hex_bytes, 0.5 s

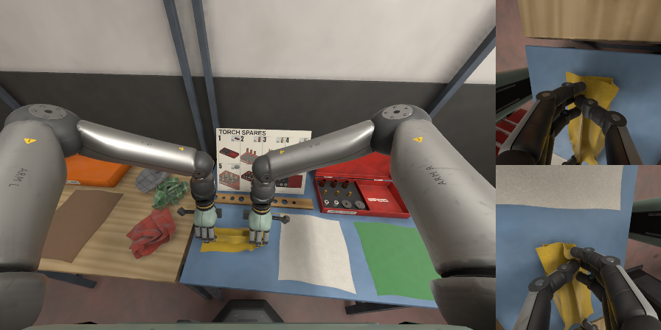R 39 622 234, -3 95 -30, -9 -30 -95, 0, tips 0 -8 145, 23 -3 144, 0 9 148, -23 1 145. L -145 623 247, -3 95 -30, 8 31 95, 0, tips 0 4 144, 23 2 145, 0 -11 149, -23 -1 145. Base. Head 0 45. Camera 671, 0 71 70, 100 0 0

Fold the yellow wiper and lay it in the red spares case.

7F67947E87E1804801FFF8007F180180080080080080080080080A81980E8627EE800800800FFF8008128048008008008007F480D8007F6811800800800800800
